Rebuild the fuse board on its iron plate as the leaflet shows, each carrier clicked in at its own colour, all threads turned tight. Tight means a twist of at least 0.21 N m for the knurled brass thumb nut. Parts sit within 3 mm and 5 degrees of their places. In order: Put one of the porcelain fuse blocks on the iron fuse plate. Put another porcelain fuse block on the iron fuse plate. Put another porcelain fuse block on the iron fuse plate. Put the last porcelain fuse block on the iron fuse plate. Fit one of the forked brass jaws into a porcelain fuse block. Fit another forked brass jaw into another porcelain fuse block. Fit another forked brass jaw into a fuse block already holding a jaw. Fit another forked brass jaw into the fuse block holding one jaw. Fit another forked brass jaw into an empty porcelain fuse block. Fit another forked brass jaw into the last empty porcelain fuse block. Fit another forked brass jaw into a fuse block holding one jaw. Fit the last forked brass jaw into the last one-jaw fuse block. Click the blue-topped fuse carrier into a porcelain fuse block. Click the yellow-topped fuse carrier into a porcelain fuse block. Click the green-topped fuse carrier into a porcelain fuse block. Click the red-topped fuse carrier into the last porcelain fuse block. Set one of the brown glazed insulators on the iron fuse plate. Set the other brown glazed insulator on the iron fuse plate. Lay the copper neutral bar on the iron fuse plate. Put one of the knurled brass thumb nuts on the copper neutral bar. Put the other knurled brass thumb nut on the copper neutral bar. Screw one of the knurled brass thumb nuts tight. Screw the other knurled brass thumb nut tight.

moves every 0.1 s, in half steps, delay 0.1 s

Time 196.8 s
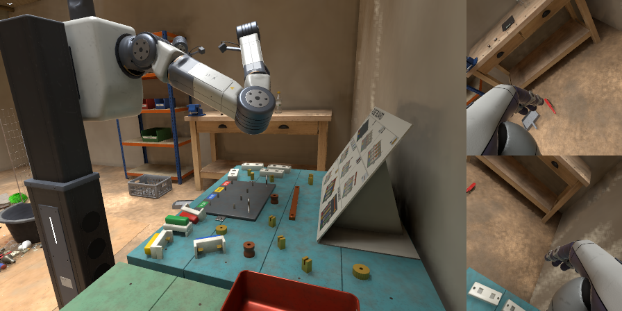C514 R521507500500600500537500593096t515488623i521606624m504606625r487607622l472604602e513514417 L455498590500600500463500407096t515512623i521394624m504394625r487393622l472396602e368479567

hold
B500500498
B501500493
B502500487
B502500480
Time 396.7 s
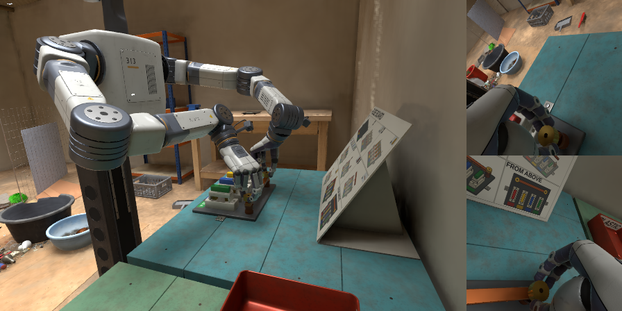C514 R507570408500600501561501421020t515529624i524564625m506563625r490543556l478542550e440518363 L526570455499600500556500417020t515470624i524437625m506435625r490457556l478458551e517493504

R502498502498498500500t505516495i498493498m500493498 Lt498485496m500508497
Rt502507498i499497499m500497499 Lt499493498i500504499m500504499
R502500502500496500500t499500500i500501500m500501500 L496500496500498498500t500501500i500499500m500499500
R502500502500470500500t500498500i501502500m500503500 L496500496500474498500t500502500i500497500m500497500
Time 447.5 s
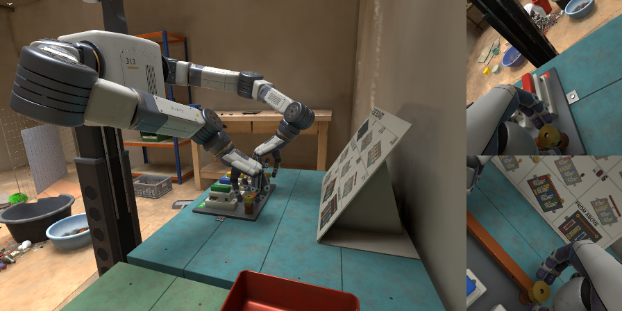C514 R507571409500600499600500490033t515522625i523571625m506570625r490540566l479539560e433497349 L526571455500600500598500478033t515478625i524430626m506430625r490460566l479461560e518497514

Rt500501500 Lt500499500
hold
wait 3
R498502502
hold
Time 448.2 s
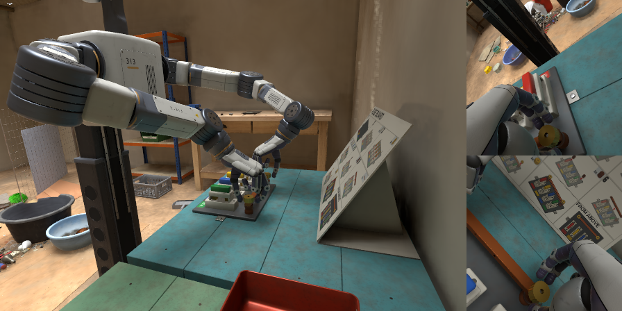C514 R507571408500600500600500491032t515523625i523571625m506570625r490540566l479539560e433497348 L526571455500600500598500478032t515477625i524430626m506430625r490460566l479461560e518497515

hold
hold
Rt500506500i500497501m500495500 Lt500493500i500506500m500505500
hold
Rt500506500i500496500m500495500 Lt500493500i500506500m500505500
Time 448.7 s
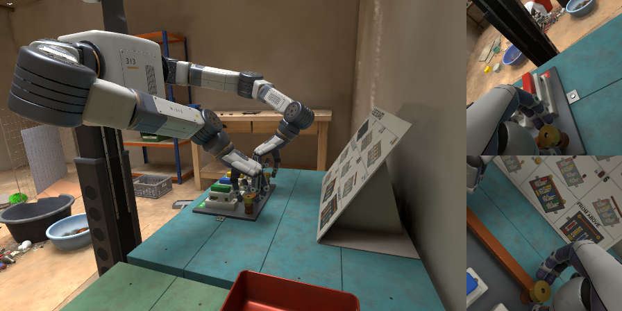C514 R507571409500600500600500491026t515527625i523569626m506567625r490540566l479539560e433497348 L526571455500600500598500478024t515473625i524434626m506434626r490460566l479461560e518497515

Rt500501500i500494500m500495500 Lt500499500i500506500m500506500
Ri500494500m500499500 Lt500496499i499502500m500501500
Ri500494500 Lt501485496i498507498m500505498r500500499l500500499
Rt501509498i500497499m500496498 Lt502473491i498511496m499510495r500500497l501500497
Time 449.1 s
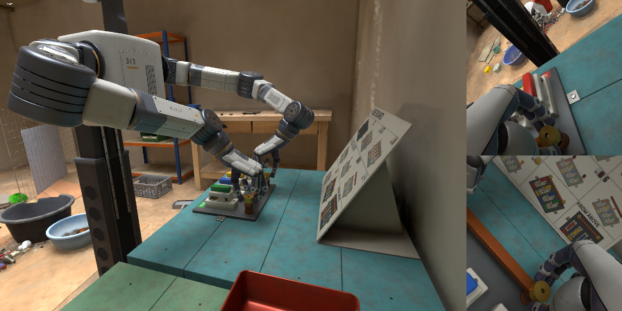C514 R507571409500600500600500491023t515526625i524564626m506566626r490540566l479539560e433497348 L526571455500600500598500478022t515472625i524436626m506436626r490460566l479461560e518497515

R500500500t502520494i499493497m500490496r500500497l500500498 Lt503466486i498516494m499514493
Rt502525491i498490496m500488495 Lr500500497l501499497
Rt502524492r500500497l501500497 Li497517494m500514494r500500497l501500497
Rr500500497 Ll500500498
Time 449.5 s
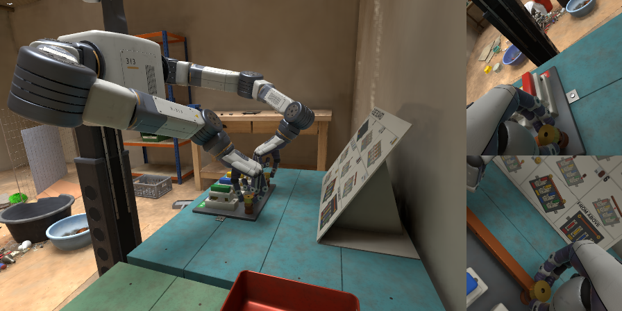C514 R507571409500600500600500490020t515529624i523563625m507564625r490540563l479539557e433497348 L526571455500600500598500478019t516470625i524437626m506436625r490460562l479460556e518497515

Rm499489496r500500497l501501498 L498498500500502500500r500500497l500500498
Rr500500497l500500498
Lr500499497l500499498
Rt502526491i499488496m500488495r500501497l500500498
Rt502528490l500501498
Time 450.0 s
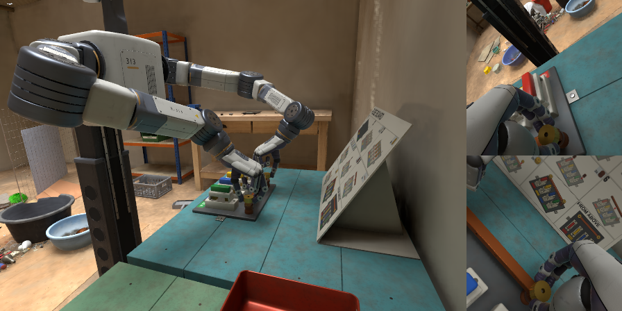C514 R507571409500600500600500490020t515529624i523563625m506564625r490540559l479540554e433497348 L526571455500600500597500478019t516470625i524437626m506437625r490459558l479460553e518497515

R500498500500504500500r500501498l500501498 L500500500500504500500r500499498l500499498
R500498500500514500500t503530488i498486495m499486494r500501498l500501498 L500500500500512500500
R500498500500522500500t503532487m499485494 L500500500500520500500
R500498500500524500500i497486495r499501499l500501499 L500498502500522500500r499499499
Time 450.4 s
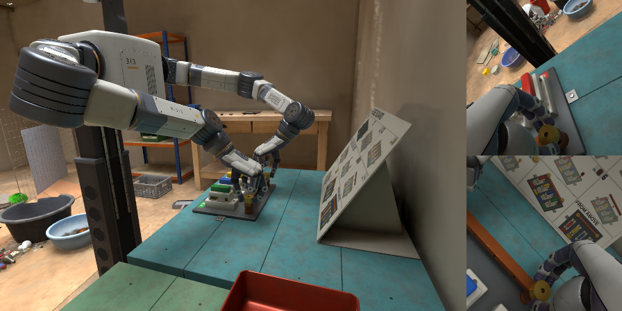C514 R507571409500600500599500484019t515529624i525563625m506564625r490542557l478541552e434499349 L526571455500600500596500473019t517470625i524436626m506437625r490458556l478459551e518497513

R500498500500522500500r499501499 L500500502500522500500e499490484
R500498500500522500500 L502500502500522500500
R500500498500522500500 L502500502500520500500t498468486r500499500l500499500
R500500498498522500500 L502500504500520500500
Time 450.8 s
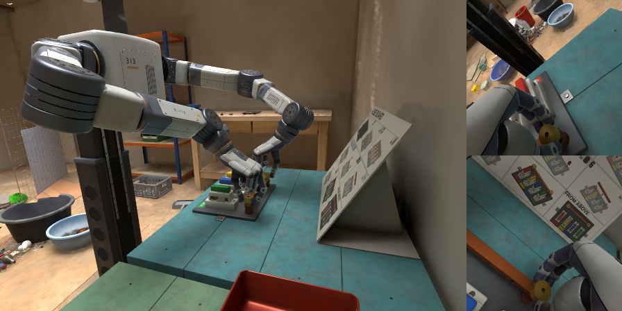C514 R507571409500600501595500469018t512530624i524563625m506564626r490542556l478542551e436501351 L526571455500600499591500458019t519470625i524436626m506437625r490458556l478459551e518496510

R500498498498522500500t508530488i497486495m499484493r500501500 L502500504500520500500
R498498498500522502500 L502500502502520500500t496468487
R498500498500520502500t510531488e514500509 L502498500502520500500
R498498498500520500500 L500498500500520498500
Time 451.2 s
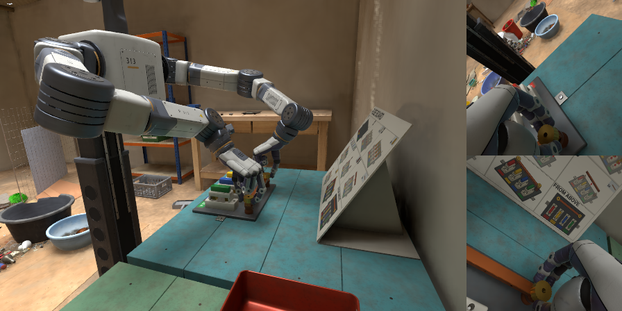C514 R507571409500600501589501455018t511530624i524562625m505564626r490543556l478542551e438502354 L526571455499600500585500447018t519469624i524437626m506436625r490457556l478458551e517495507

R498498498498520500500 L500500500500520498500t495469487
R498498498500520500500t512530487 L500500500500518500500
R498498498500520502500 L500500500500518500500
R498498498500520502500 L502500502500518500500t494469487
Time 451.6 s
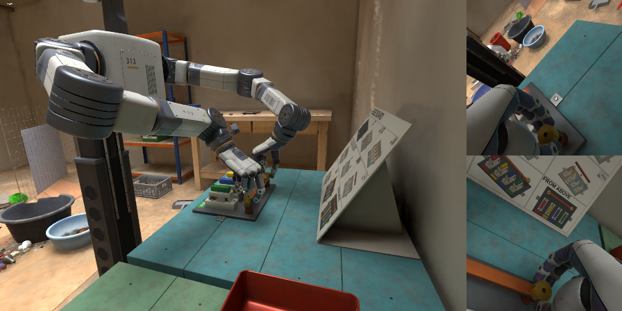C514 R507571409500600501583500444018t510531624i525562625m505565626r490543556l478542551e441504356 L526571455499600500577500436018t518469624i524436626m506436625r490457556l478458551e517495506

R498500498500520500500t514530488i496485495m500482492 L502500502500518500500
R498500496500520500500 L502500502500516500500
R498500498498520502500 L502500502500516498500
R498500498498518502500 L502500502500516498500t493469487
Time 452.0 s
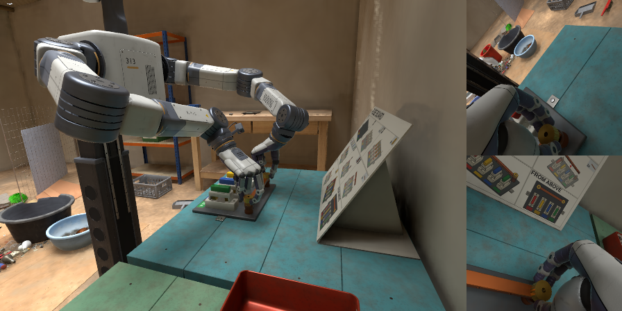C514 R507571409500600500575500434018t510531624i524563626m505563625r490543556l478542551e442506358 L526571455499600500569500428018t518470624i524436626m506437625r490457556l478458551e517495505

R500500502500516500500t514531487i497482493m501487494 L502500502500516500500
R500500502500516500500 L502500502500516500500e500490492
R500500504500516502500 L502500502500516500500
R502500504500516502500 L502500502500516500500
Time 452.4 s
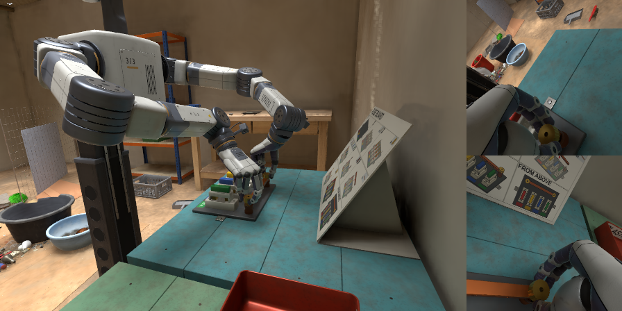C514 R507571408500600500567500426018t511530624i524564626m507562625r490543556l478542551e444507360 L526571455500600500562500421018t518470625i524436626m506437625r490457556l478458551e517493503

R502500504502512500500t516531487 L504500502500512500500t492469487i498518493m500512495
R500500504502508500500
hold
Lt491469487
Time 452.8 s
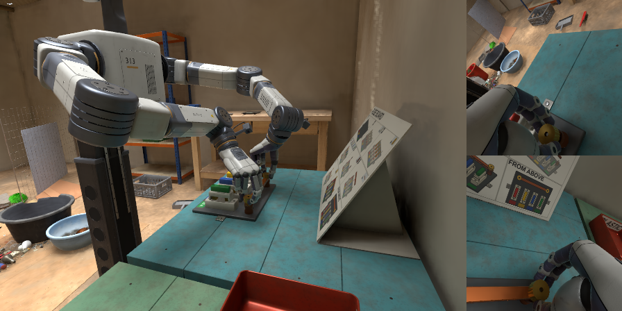C514 R507571408500600500562500422018t510531624i524564626m507563625r490543556l478542551e444508361 L526571455499600500557500418018t518470625i525436626m505437625r490457556l478458551e517493503

Rt518531487m498485493
Rt514524491i497486495m498489495 Lt496477492i497513496m501510496
Rt505508498i499495498m500496498 Lt498492498i499504499m501504499
Rt500499500i500501500m501502500 Lt501501500i500498500m500499500
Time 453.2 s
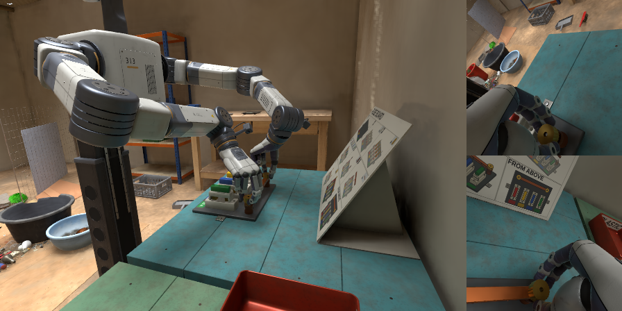C514 R507571408500600500562500422018t510530624i525564626m506563625r490543556l478542551e444508361 L526571455499600500557500418019t517470625i526436626m505437625r490457556l478458551e517493503

Rt500496500i500503500m501504500 Lt500503500i500496500m500497500
Rt501495500i500504500m501505500 L502500502t500505500i500495500m500495500
Rt504490500i499509500m500510500r500498503l501498502 L500500500500502500500t498510499i499491499m501491499r500502503l501502503
Rt504492501i499507500m500509500r500499503l500499503 Lt498507500i499494500m501491500r500502506l501503504
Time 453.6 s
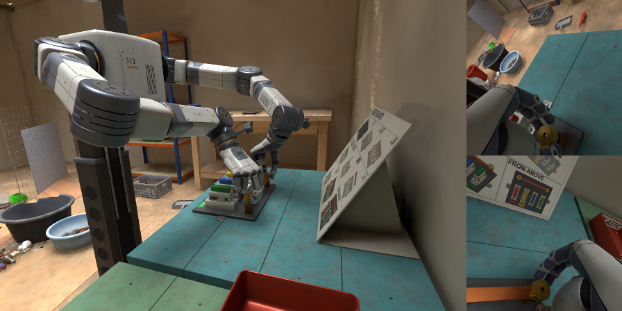C514 R507571409500600500562501421035t512522624i524572626m507572625r490542558l478541552e445508361 L526571455499600500556500417035t517478624i525428625m505428625r490458558l478459552e517493503

R500500500t503496501i499503500m499504500r500498506l501498505 Li498497500m501496500r500501504l500501503
Rt502500500r500500504l500500504 L500500500t499500500m501500500r500500502l500501502
Rr500500502l500500502 Lr500500502l500500502
Rm500499500r500500502l500500502
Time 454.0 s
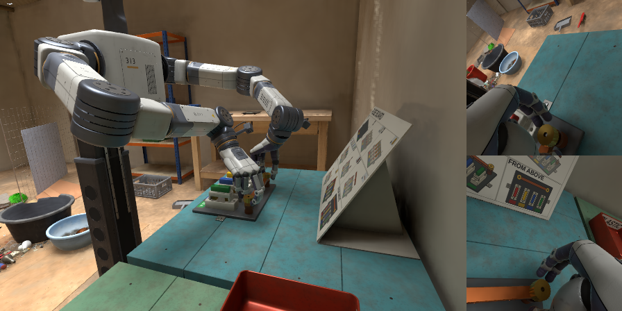C514 R507571409500600501562501421037t515521624i524573626m506574625r490541562l478540557e445508361 L526571455499600500556500417038t516479624i524427625m506426625r490459562l478460556e517493503

Rr500500502 Lt499500500m500501500r500500502l501500502
Lr500500502
Rr500500502l501500501 Lr500500502l500500502
R500500500500480500500t501503500i500497500m500498500r500499502l501499501e493484486 L500500500500480500500t500496500i500502500m500501500r500501503l500500502
R502500500500444500500t501513498i499492499m500494499r500499500l501500500 L498500500500446500500t501486498i499507499m500506499r500501500l501500500
R502498498500416500500t501505499i500496499m500497499r500499501l500500501 L498500500500418500500t500494499i500503499m500503499r500500501l501500501e505514536
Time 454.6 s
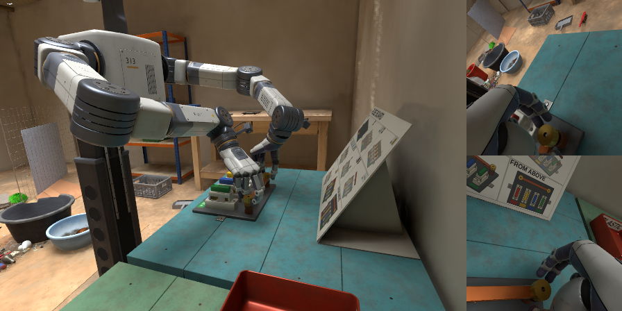C514 R507571409499600500574501433030t515525624i523570626m507571625r490541565l479539559e443505358 L526571455500600500569500428031t515475624i523429625m506429625r490460565l479461559e517494505

R500498498500406500500t501514497i499493498m499492498r500500498l500500499 L498500500500408500500t501486497i499508499m500508498r500500498l500500499
R500498498500428498500t499495501i501503500m500502501r500500501l500500501e460466462 L498498500500426500500t500506501i501498501m500498501r500500501l500500501
R500498500500464498500t499494501 L498500502500462500500t500507501
Rt498492501i501505501 Lt501508501
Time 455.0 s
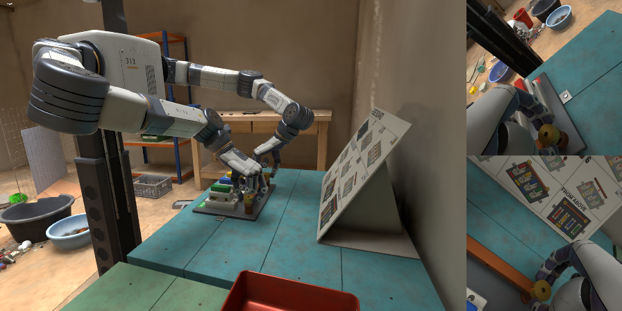C514 R507571409500600500597500474026t516527624i523567625m506568625r490540565l479539559e435499350 L526571455500600500595500468027t514474624i523432625m506432625r490460565l479461559e518497512

R500500500502498500500t499497501i500502501 Lt501503500
Lt500499500
R500500498t500502500 Lt500498500
Rt500507500i500494500m500495500 Lt500494500i500506500m500505500
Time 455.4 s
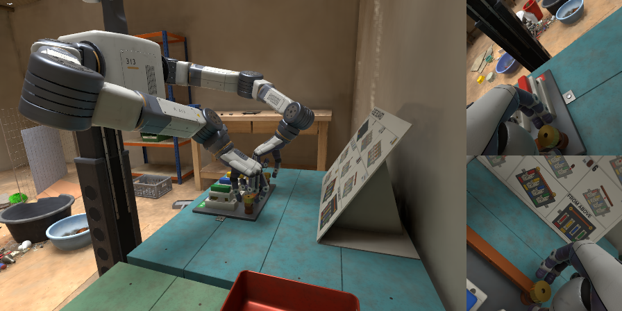C514 R507571409500600500597500476033t515522625i524571626m506571625r490540566l479539560e435499350 L526571455500600500595500469033t515477624i524430626m506429625r490460566l479461559e518497513

Lt500494500
Rt500506500i500493500m500495500 Lt500495500i500506500m500505500
Ri500494500m500495500 Lt500498500i500506500m500505500
Rt500500499m500499500 Lt500501500i500501500m500505500
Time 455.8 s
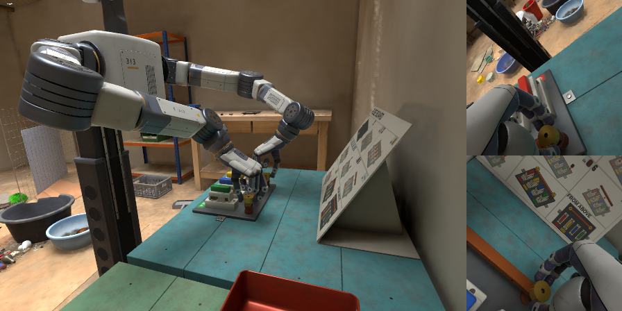C514 R507571409500600500597500476023t515527625i524565626m506566626r490540566l479539560e435499350 L526571455500600500595500469023t515473625i524435626m506434626r490460566l479461559e518497513

Rt501513497i499494498m500495498r500500499l500500499 Lt501492498i499504498m500503498
Rt502525492i498489496m499490495r500500497l500500497 Lt502480494i498509496m500507496r500500497l500500498
Rt503533487i497485494m499485493l501500497 Lt502476492i498512496m499509495
Rt503531487r500500497 Lr500500497l501500497
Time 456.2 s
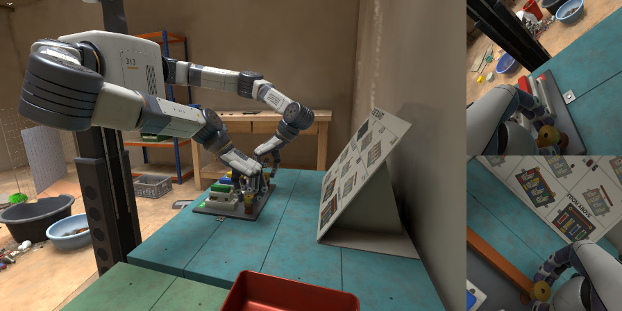C514 R507571409500600500597500476019t515529624i524563626m506564625r490540563l479539557e435499350 L526571455500600500595500469020t515471624i524437625m506436625r490460564l478461558e518497513

Rt503531487i497483494m500485494r500500497l501501498 Lr500500497
Rl501500498 Li498512496m500509496r500500497l501499498
Rr500500497l500500498 Lt502477492m500510496r500500497l500500498
Rl500500498 Li498513496r500500497l500500498
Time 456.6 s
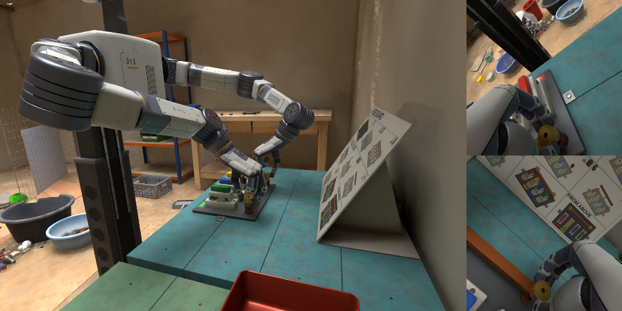C514 R507571409500600500597500476019t515530624i524563626m507564625r490540560l479540554e435499350 L526571455500600500595500469019t515471624i524437625m506436625r490460560l479460555e518497513

Rr500501497l500500498 Lt502476492l500500498
L500498500500502500500r500499497l500499498
R500500500500508500500r500501498l500501498 L500498500500510500500t502475491i497513496m500510496l500499498
R500500500500518500500 L500498500500518500500t502473490i497514495m500511496
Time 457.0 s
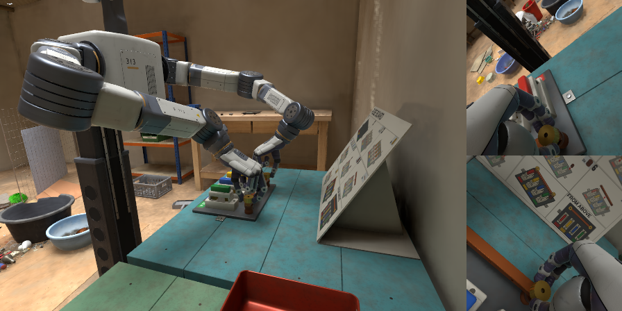C514 R507571409500600500597500474019t515530624i524563626m507564625r490541558l479540552e435499350 L526571455500600500594500467019t516471624i524437625m506437625r490459557l478459552e518497512

R500500500500522500500 L500498500500522500500t502471488i497516494m500513495r499499499l500499499
R500500498500522500500r499501499l500501499 L500500500500522500500t501470488l500499499
R498500498498522502500 L502500502500522500500r500498499e499488484
R498500498498522502500 L502498502500522500500i498517494m500512495
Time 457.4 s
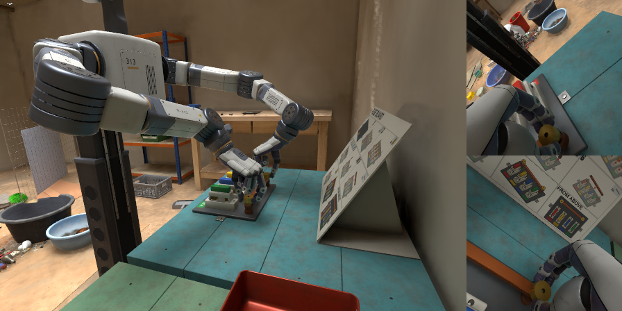C514 R507571409500600500592500460019t512530624i524562626m507565625r490542556l478541551e437502352 L526571455500600500588500453019t518471624i524436626m505437625r490458556l478458551e518496509

R498500496500522500500 L502500502500522500500
R498500496500522500500t508531488m498484493r500501499 L502500502500520500500t497471488
R496500496500520500500 L502498500500520498500
R496500496498520502500 L500498500500520498500
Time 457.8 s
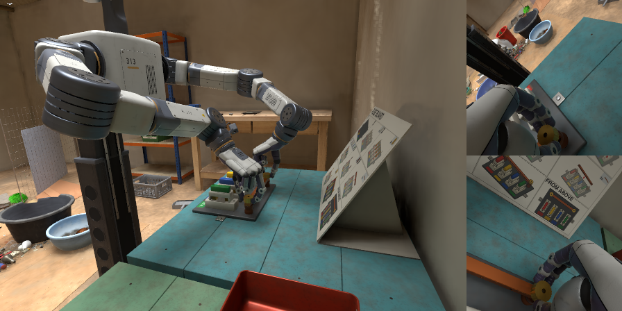C514 R507571409500600501585500447018t510530624i524562626m506565625r490543556l478542551e439504355 L526571455500600499581500441018t519470624i525438625m505436625r490457556l478458551e517495507

R496500496498520502500t511530488 L500500500500520500500
R496500496500520502500e512502512 L500498498500520500500t496472489m501514494
R496500494500520500500 L500498498500518500500
R496500496500520500500t513530488 L500498498500518498500t494472489
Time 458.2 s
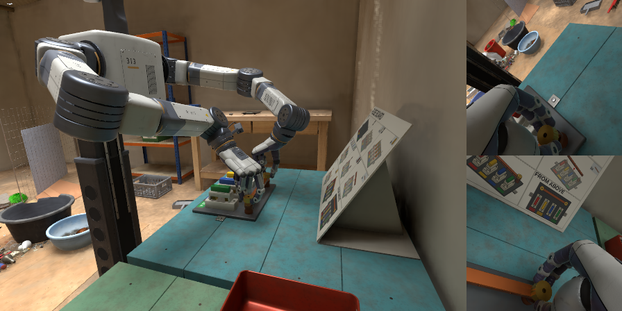C514 R507571409500600501577500437018t510531624i524562626m506565625r490543556l478542551e442505357 L526571455499600499573500431018t520470624i525438625m506436625r490457556l478458551e517494505

R496500496498520502500 L500500500500518498500
R496500496500518502500 L500500500500518500500
R496500496500516502500t513531487 L502498500502518500500t493471488m499513494
R496500496500516502500 L502498500502518500500
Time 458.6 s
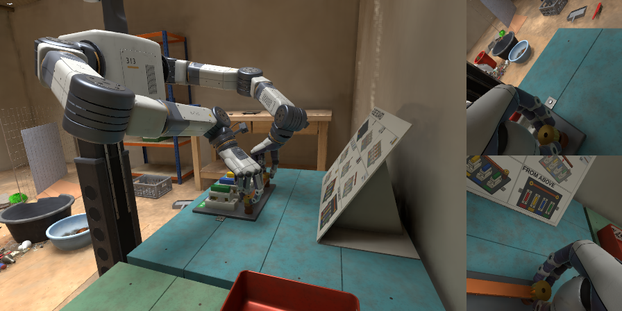C514 R507571409500600501569501427018t511530624i525562626m506565625r490543556l478542551e443506359 L526571455499600500563501422018t517470624i525437625m505437625r490457556l478458551e517494504

R496500496498518502500 L502500500500516498500
R496500498498516500500 L502500500500514498500
R496500498500510500500 L500498500500510500500
Rt513531487i496483493
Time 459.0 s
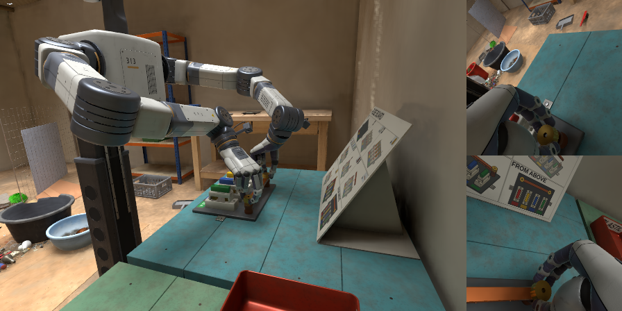C514 R507571409500600500563500422018t512530624i525562626m506565625r490543556l478542551e445508361 L526571455499600500557500418018t517470624i525437625m504437625r490457556l478458551e517494503

Lt494472489
hold
hold
hold
Rt514531487
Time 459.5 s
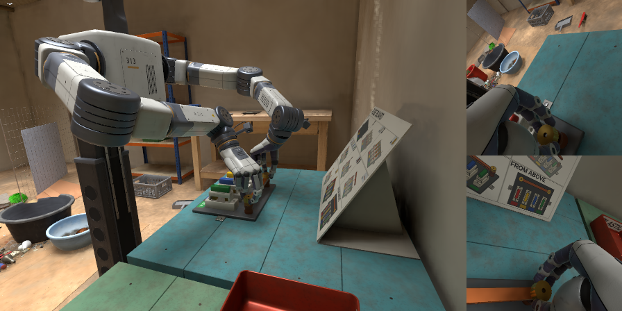C514 R507571409500600501563500422018t512530624i524562626m506565625r490543556l478542551e445508361 L526571455499600500557500418017t517470624i525437625m504437625r490457556l478458551e517494503

hold
Lt493472488
hold
hold
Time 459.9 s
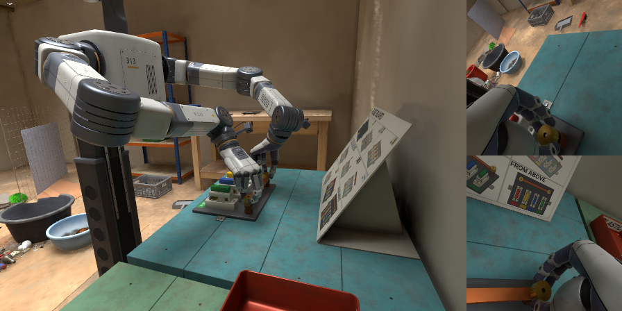C514 R507571409500600501563500422018t514530624i524562626m505565625r490543556l478542551e445508361 L526571455499600500557500418017t516470624i525437625m504437625r490457556l478458551e517494503

Rt507516495i498491497m500491497 Lt496486495i498508497m501507497
Rt499500500i500499500m500499500 Lt501500500i500501500m500501500
Rt500498500i500502500m500502500 Lt501502500i500498500m500498500
Rt500496500i500504500m500504500 Lt500504500i500496500m500496500
Rt501491499i500510499m500510499r500499502l500499501 Lt498508500i500490500m500490500r500501502l500501501
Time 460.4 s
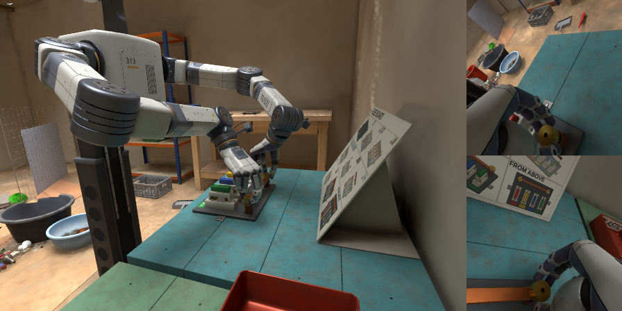C514 R507571409500600500562500422024t513527624i525566626m506567626r490543556l478542551e445508361 L526571455499600500556500417023t518473624i526435626m504434625r490457556l478458551e517493503

Rt502492500i499510499m500508500r500498506l501497503 Lt498508500i499491500m501490500r500503503l501503503
Rt502495500i499506500m500503500r500499504l501498505 Lt498505500i498495500m502495500r500502506l500501504
Rt501499500i499501500m501499500r500499503 Lt499501500m502500500r500501504l500501503
Rr500499505l500500502 Ll500499504
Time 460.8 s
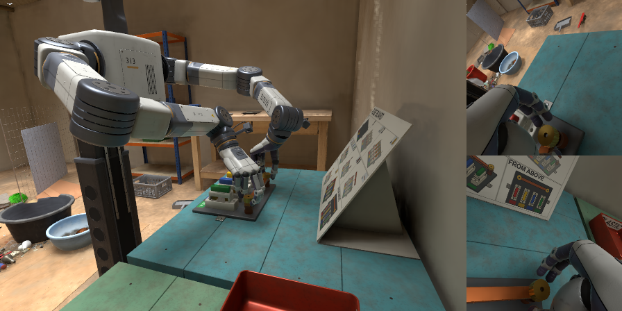C514 R507571409500600500562500422039t515520624i524574625m506574626r490541561l479539555e445508361 L526571455499600500556500417038t515480624i524427626m506426625r490460561l478460555e517493503

Ri500499500l500500502 Lr500500502l501501504
Ri500499500r500500504 Ll501501504
Rl501500502 Lr500500502
Lr500500502
Rl500500502 Lr500500502
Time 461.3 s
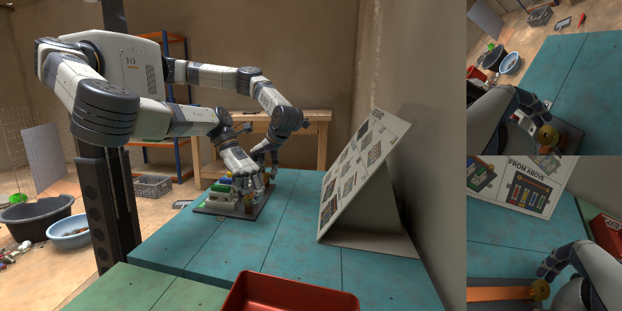C514 R507571409500600500562501422038t515520624i524573625m507573625r490540566l479539558e445508361 L526571455499600500556500417037t515479624i524427626m506427625r490460565l479461560e517493503

Lr500500502
Rl500500501
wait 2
R500486500 L500488500
R500468498 L500472500500498500500
R494440494500490500500e497462480 L500446504500492500500e507466516
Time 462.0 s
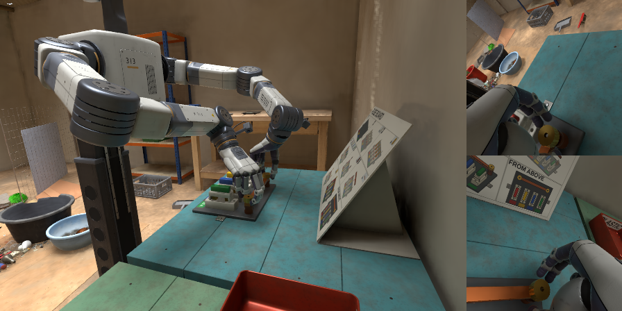C514 R507569409500600501562501422038t515520624i524573625m507573625r490540566l478539559e445507360 L526569455499600500556500417037t515479624i524427626m506427625r491460566l479461560e517492504

R486416489500476500500e483442463 L500424510500482500500e511456528
R473400475500452500500 L499406522500460500500e514450553
R461398464500430500500 L495402534500440500500
R452414456500416500500 L496412542500424500500
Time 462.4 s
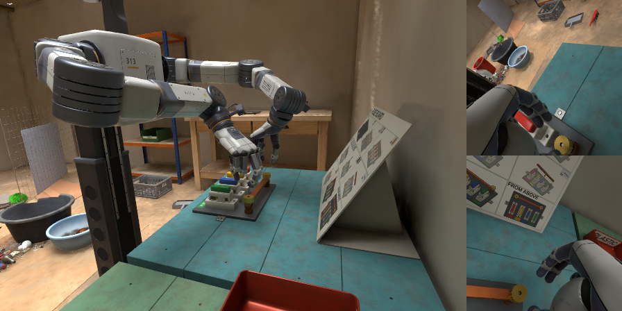C514 R503552405500600500579500439038t515520624i524573625m507573625r490540566l478539559e435493349 L526553458500600500572500430037t515479624i524427626m506427625r491460566l479461560e520483514

R448438454500408502500 L494430548500414500500e506472608
R446466452500404502500 L496458550500410502500e498482614
R448486454502406500500 L496480550500412502500e491494614
R452498458502414500500 L496494548500416502500e484502611
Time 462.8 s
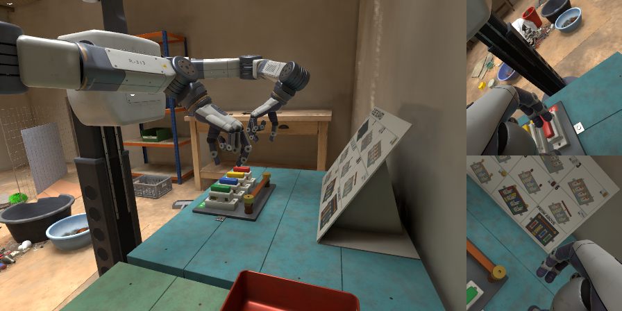C514 R492541396499600499600501499038t515520624i524573625m507573625r490540566l478539559e406484337 L525541468501600500598499483037t515479624i524427626m506427625r491460566l479461560e520479536

R458500462502424500500e418478489 L496500544500422502500e476500605
R469500467502438500500e446486496 L498502546500420500500e470500609
R479500475502454498500e464492497 L498500548500416500500e458498614
R485502485502470500500 L496500550498414500500e449500616
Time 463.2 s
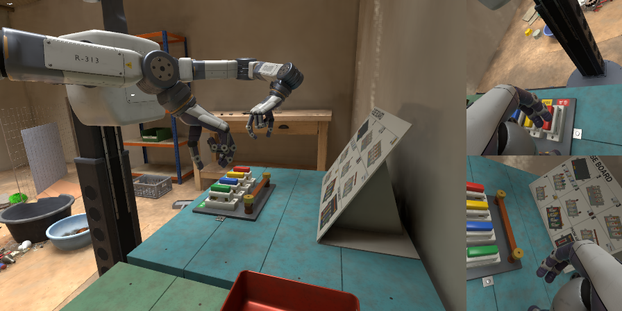C514 R485540389500600499588500547038t515520624i524573625m507573625r490540566l478539559e393481335 L524541477501600501592499540037t515479624i524427626m506427625r491460566l479461560e513479558

L494500546498418500500e442498604
L496500538498432500500e445496586
L497500526500454500500e464496551
L499500514500474500500
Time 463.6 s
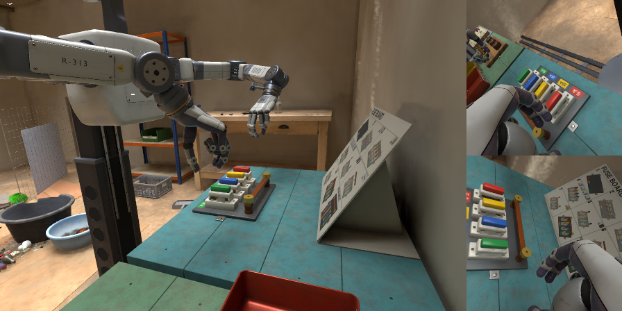C514 R483541388500600500583500555038t515520624i524573625m507573625r490540566l478539559e392480335 L523541487501600500557500582037t515479624i524427626m506427625r491460566l479461560e503478575

hold
hold
L500500500500500500500
R500500500
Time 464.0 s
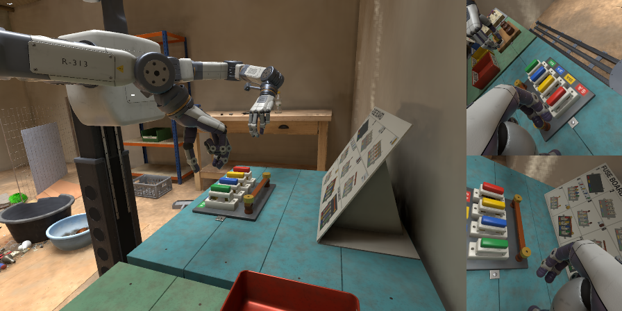C514 R483541387500600500584500555038t515520624i524573625m507573625r490540566l478539559e392480335 L523541487501600500553500585037t515479624i524427626m506427625r491460566l479461560e502478577

hold
hold
hold
hold
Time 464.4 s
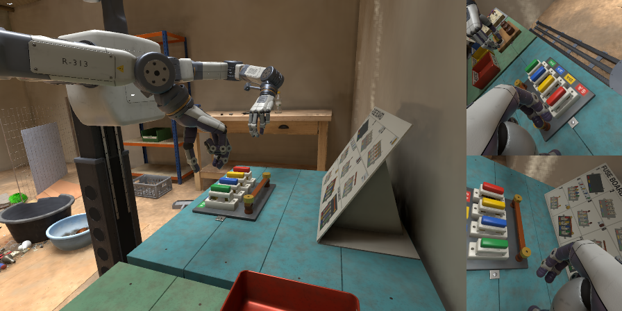C514 R483541387500600500584500555038t515520624i524573625m507573625r490540566l478539559e392480335 L523541487501600500553500585037t515479624i524427626m506427625r491460566l479461560e502478577

hold
hold
hold
hold
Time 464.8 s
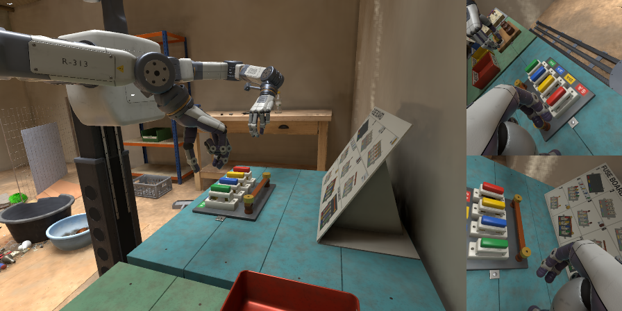C514 R483541387500600500584500555038t515520624i524573625m507573625r490540566l478539559e392480335 L523541487501600500553500585037t515479624i524427626m506427625r491460566l479461560e502478577

done
